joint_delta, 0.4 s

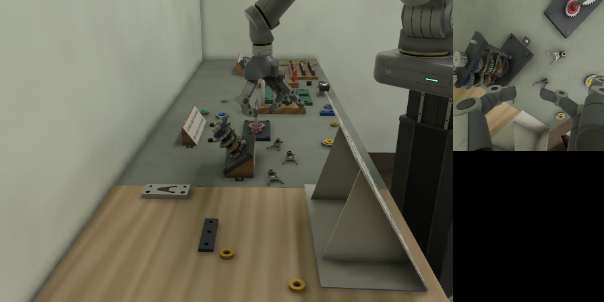R joints -11 56 -68 123 50 67 67, 380 -298 150, 0 3 -100, -100 5 0, 41, tips 0 -34 158, 30 121 160, 0 31 160, -30 125 157. Torso joints 867. Base. Camera 1195 663 552, -53 -76 -38, -81 58 -3

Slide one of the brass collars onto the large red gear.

R370461483503453512543499t500500500i500503497m500500500r500500501 B500500500
